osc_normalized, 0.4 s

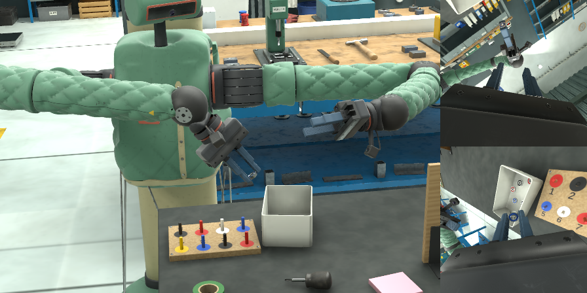R 699 243 152, -1 62 -78, 43 -71 -56, 21. L 632 391 229, 37 -93 0, 66 26 70, 40. Camera 2144 209 778, -93 -2 -36, 0 100 -5

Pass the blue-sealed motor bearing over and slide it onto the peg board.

[0.024, -0.045, -0.115, -0.370, 0.063, -0.203, 0.70, 0.000, 0.001, 0.000, 0.000, 0.000, 0.000, 0.27]
